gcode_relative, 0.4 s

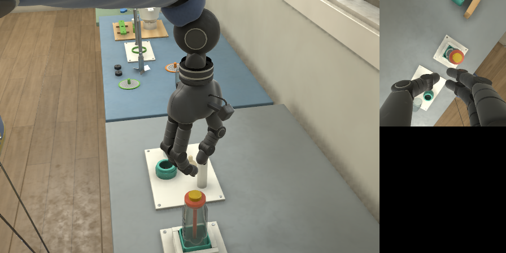R 621 -244 197, -1 -1 -100, -87 -49 1, 13, tips 0 -18 175, 15 18 177, -15 17 177. Camera 494 -882 699, 15 82 -55, 98 -18 0

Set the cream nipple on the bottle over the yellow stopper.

G91 G1 X7.3 Y58.0 Z-5.1 A-0.3 B0.0 C29.7 S51.8
M100 (thumb) 0.0 -12.1 1.4
M100 (index) 0.0 12.1 1.1
M100 (middle) 0.0 11.2 1.1
